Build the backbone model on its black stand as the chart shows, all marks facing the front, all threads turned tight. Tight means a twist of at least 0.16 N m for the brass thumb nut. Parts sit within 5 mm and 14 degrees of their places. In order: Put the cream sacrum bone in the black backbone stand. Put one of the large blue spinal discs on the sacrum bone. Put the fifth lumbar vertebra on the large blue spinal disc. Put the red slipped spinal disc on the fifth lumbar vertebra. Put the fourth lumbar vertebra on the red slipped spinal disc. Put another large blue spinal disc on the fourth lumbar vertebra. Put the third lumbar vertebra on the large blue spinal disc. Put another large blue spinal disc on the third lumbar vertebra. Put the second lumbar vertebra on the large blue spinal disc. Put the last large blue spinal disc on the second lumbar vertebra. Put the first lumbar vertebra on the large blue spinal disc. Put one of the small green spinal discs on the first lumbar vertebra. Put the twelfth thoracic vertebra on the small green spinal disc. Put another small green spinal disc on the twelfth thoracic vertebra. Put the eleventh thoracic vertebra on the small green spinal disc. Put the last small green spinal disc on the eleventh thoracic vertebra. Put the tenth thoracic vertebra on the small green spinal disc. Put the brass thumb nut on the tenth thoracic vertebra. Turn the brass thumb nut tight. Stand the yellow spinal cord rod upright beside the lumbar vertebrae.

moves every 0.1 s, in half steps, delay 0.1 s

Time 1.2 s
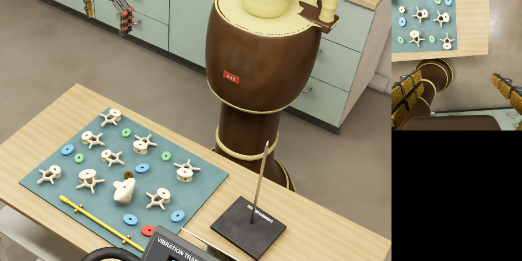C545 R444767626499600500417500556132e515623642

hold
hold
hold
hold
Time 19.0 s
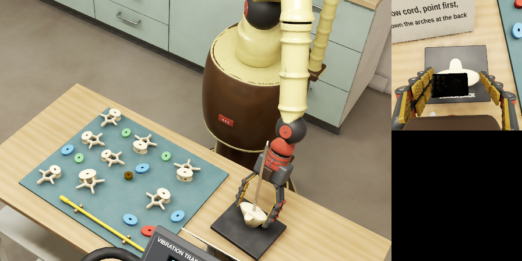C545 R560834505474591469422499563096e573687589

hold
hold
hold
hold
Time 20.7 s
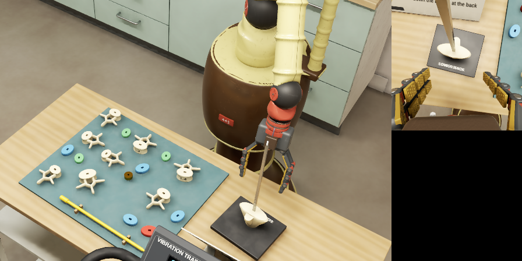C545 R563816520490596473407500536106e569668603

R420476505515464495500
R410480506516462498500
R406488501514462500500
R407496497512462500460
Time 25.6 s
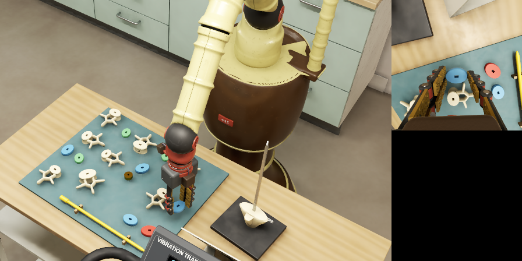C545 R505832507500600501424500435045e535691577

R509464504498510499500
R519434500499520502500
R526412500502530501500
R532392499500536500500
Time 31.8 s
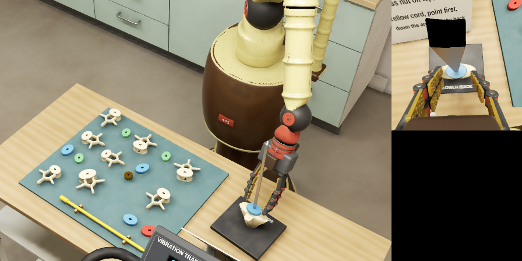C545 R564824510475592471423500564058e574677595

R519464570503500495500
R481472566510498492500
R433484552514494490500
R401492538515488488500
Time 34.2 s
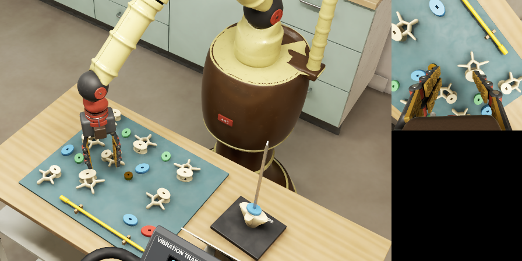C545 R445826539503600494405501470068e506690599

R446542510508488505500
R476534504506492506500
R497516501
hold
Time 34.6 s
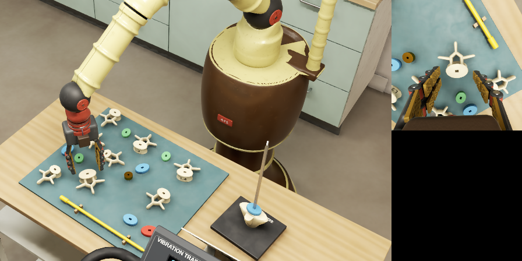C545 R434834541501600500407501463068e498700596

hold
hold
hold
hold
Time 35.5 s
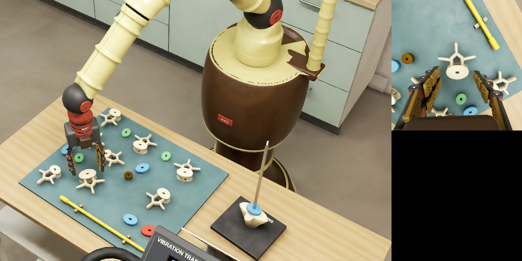C545 R435834541500600500407500463068e498700595

R500506500
R500518500500498500500
R500532500
R500536500
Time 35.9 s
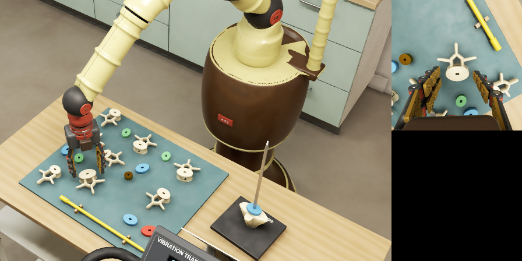C545 R435838541500600500407500462068e497703594

R502530501
R502520501
R502506501
hold
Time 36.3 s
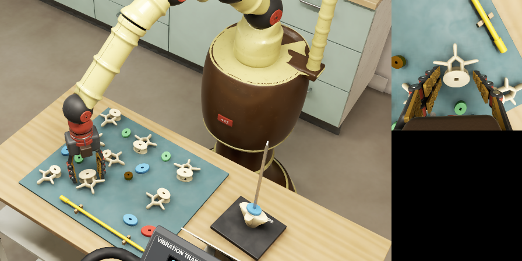C545 R435843540500600500407500462068e496706593

hold
R502498501500500500479
R502498501
hold
hold
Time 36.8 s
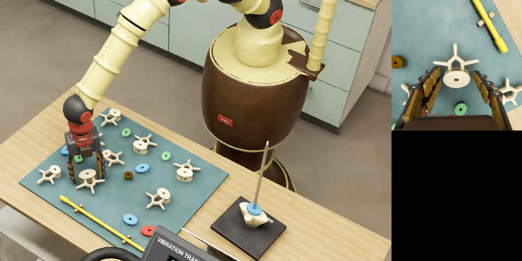C545 R435844540500600500407500462068e496706593

hold
hold
hold
hold
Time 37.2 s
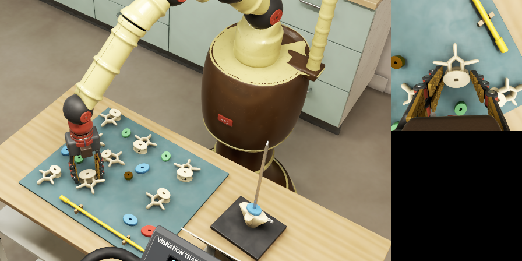C545 R435844541500600500407500462053e496706593

R502494501
R502486501500500500495
R502474501
R502454501
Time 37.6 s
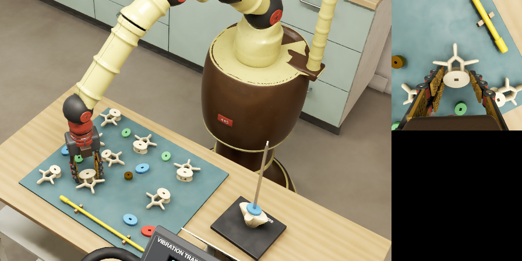C545 R435843541500600500407500462052e496706593

R502440501
R502444501
R502460501
R502480501
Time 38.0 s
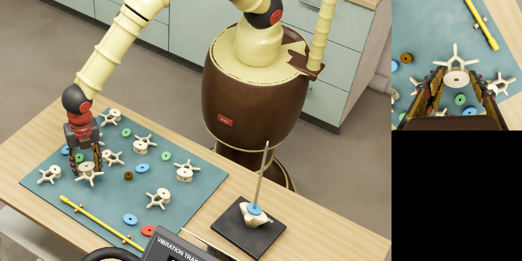C545 R435834541500600500407500462052e498700595

hold
hold
hold
hold
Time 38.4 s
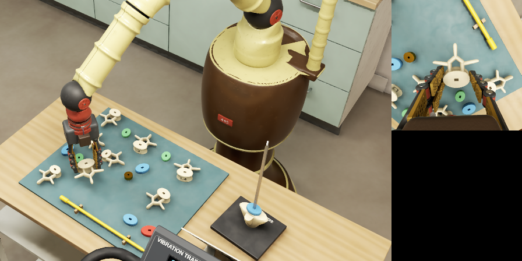C545 R435832541501600500407501462052e499699595

R513486499499502502500
R525476495499506502500
R545456486500512500500
R564440482500516500500
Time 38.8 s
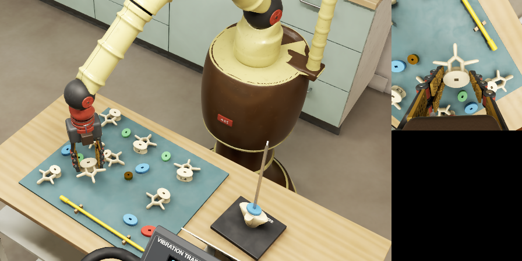C545 R439828540500600500406500466052e502695596

R577426476500518500500
R584422478500520500500
R585420476501522498500
R585422476501522498500
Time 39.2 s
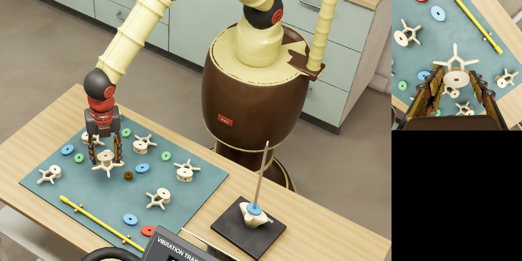C545 R453815535499600499403499478052e512686597

R585422476501522498500
R585422476501522498500
R585420476501522498500
R585420476501522498500
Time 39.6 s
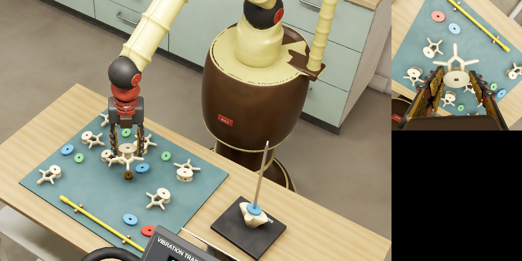C545 R470800530499600500400499493052e524676600

R583420475501520498500
R584420478499520497500
R584422478499522497500
R582420477500522500500
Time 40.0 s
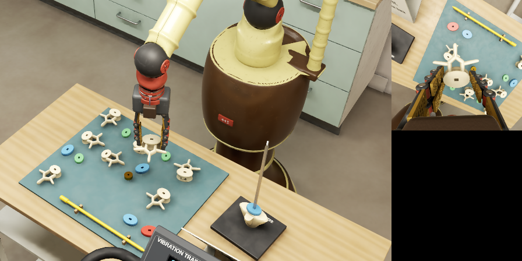C545 R487785525499600500400499508052e536669604

R582420477501522498500
R582420477501522498500
R584422478499522497500
R582420477498522499500
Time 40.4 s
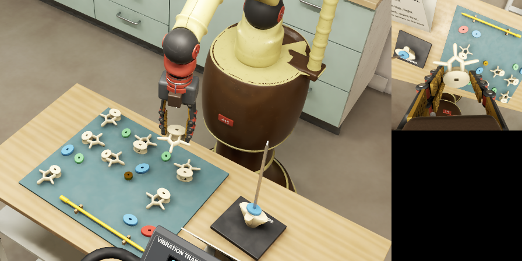C545 R504769520499600500403499523052e546663608

R584422478500522500500
R585424476501522498500
R588430474501522498500
R593438475499522497500
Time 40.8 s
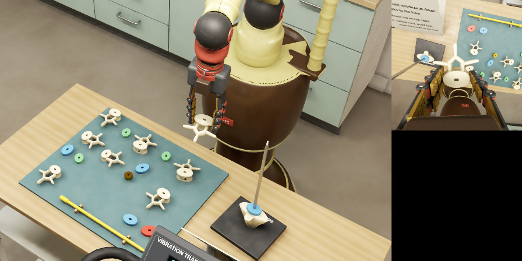C545 R521754515499600500407499538052e553660612

R598452473498524499500
R604464472498524499500
R607480472500522500500
R602494471501522498500
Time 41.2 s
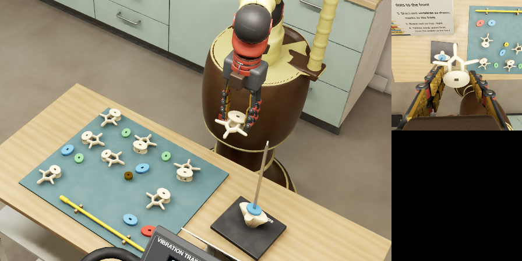C545 R542746509499600500415499553052e560659612

R586506477499518497500
R563514484499512497500
R535520494498506499500
R514526500498504499500
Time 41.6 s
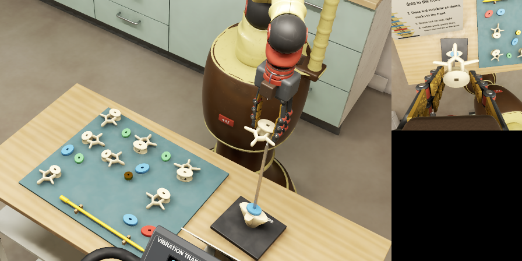C545 R558749504499600501422499562052e565661607

R503528502
R501524503
R501520503
R501514503
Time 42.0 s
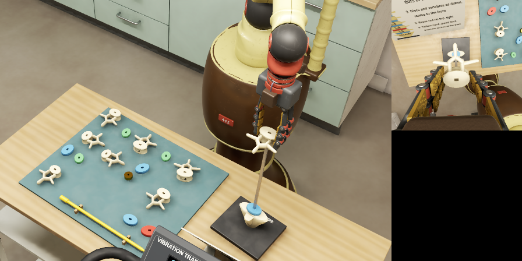C545 R559754504500600500422500563052e565661606

R499506504
R499500504
hold
hold
hold
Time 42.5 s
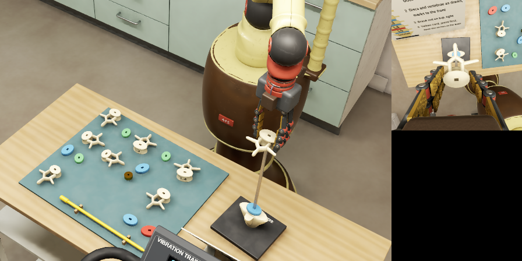C545 R559756504500600500422500563052e565662606

hold
R497496505
hold
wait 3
R501508503
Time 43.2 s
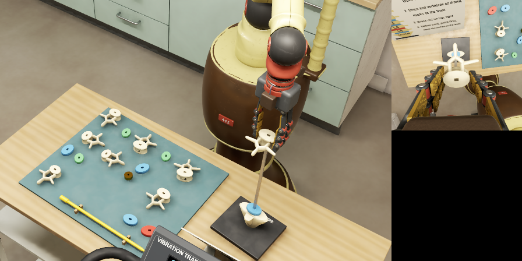C545 R559756504500600500422500563052e565662606

R501524503
R501544503496500502500
R501554503491500506500
R501562506483500515500
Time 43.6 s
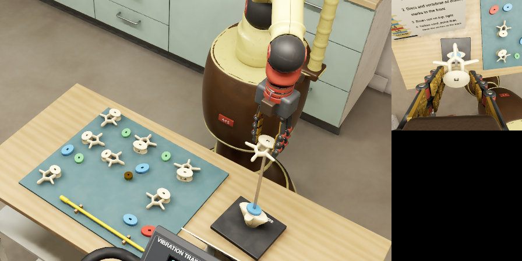C545 R559764504498600498422500563052e566662606

R501560506475500520500e517490518
R498564506470500524500e519488519
R498566506470500524500
R498566503471498522500
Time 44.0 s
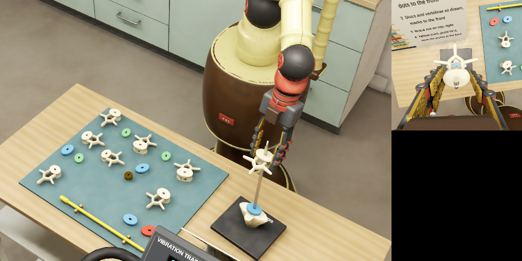C545 R560776505485597482423500563052e568660610

R498562503475498520500
R498570503485498512500
R498586503493500507500
R496604502
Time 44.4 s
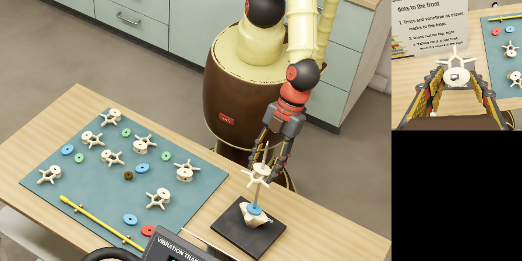C545 R560790505475592468422500563053e571662610

R497608501
R496604502
R496594502
R496572502
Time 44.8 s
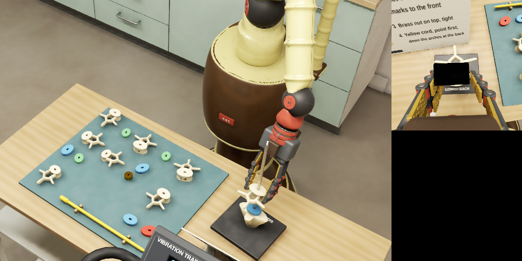C545 R560812505474591469422500563052e572670598

R496548502
R496528502
R496518502500500500513
R496508502
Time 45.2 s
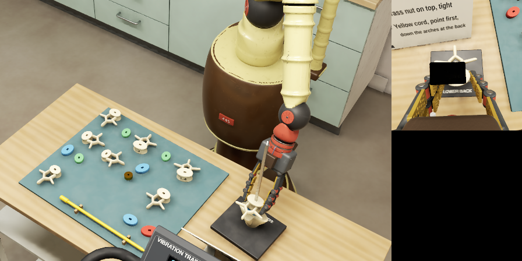C545 R560822505474591468422500563052e573676592

hold
hold
hold
hold
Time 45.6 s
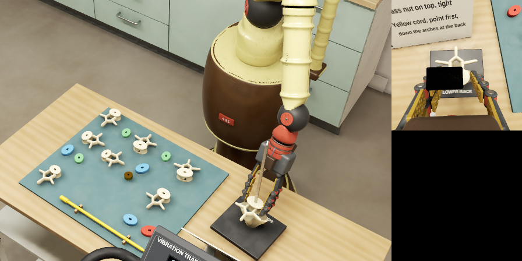C545 R559823505474591469422500563058e572677591

R501496503
hold
hold
hold
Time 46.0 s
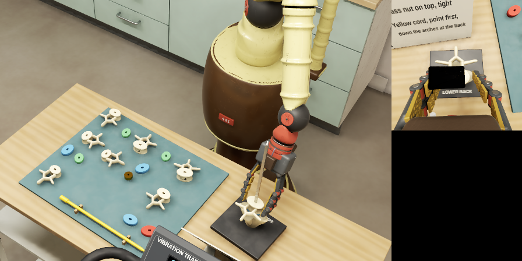C545 R560823505474591469422500563066e573677591

R507492512
R515484524
R531474544
R540466559500496500500
R532462561502488497500
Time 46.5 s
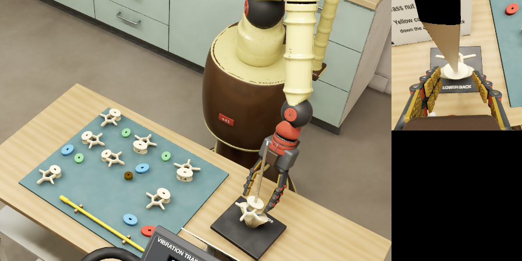C545 R563821509474591469422500563066e574675595

R511464553506480494500
R484470540509472494500
R465474528512466493500
R452480519512466493500
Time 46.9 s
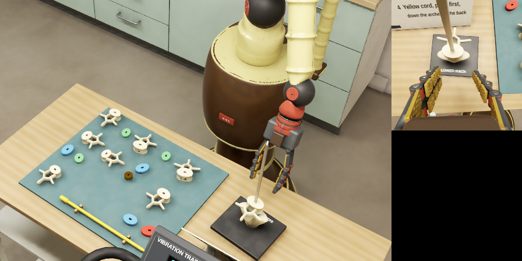C545 R566814520480593468415500552066e573667605

R447484511510468495500
R440488504509468497500
R433490497511466498500
R423492493511466498500
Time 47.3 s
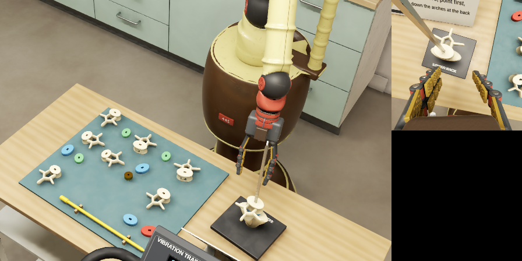C545 R556811522491595471405500531066e565663606

R411494487511464498500
R401496483510462499500
R394500479510460499500
R392504475511460502500
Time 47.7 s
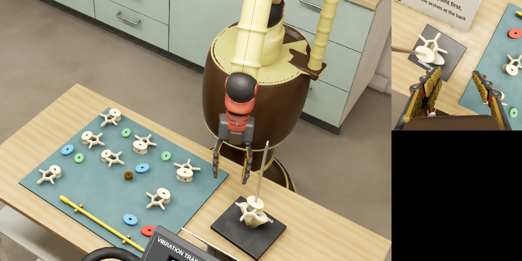C545 R535811518500598478400501503066e552666600

R392506472511460502500
R394510469509460504483
R397516464509462504500
R401522462508462505500
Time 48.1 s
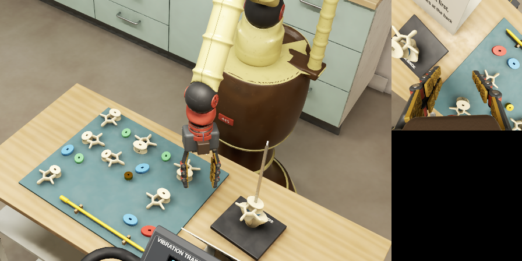C545 R516812513504599486402501478066e543672593

R404528457508462505500
R409534453507462507500
R415542447507462507500
R424550448506462506500
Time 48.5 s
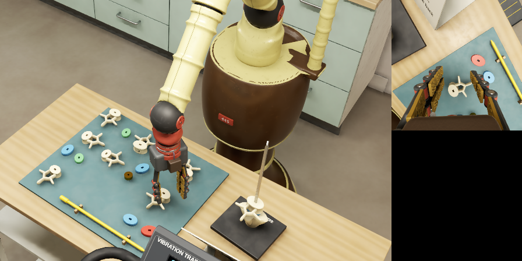C545 R494820502504600495413501450049e529689579

R437556457506464506500
R456556472505468508500
R479544484502478508500
R494526494499486504500
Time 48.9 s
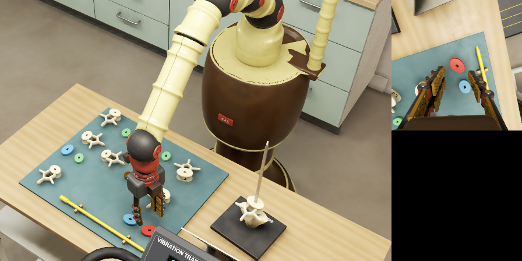C545 R483830494502600500426502432049e523701571

R500510500
hold
hold
hold
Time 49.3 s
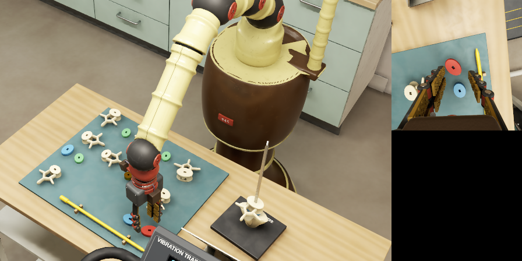C545 R482834493501600500431501428049e523704569

hold
R501496503
R501496503500498500500
R501496503500494500500
R501498503499486502500
R502498504499476502500
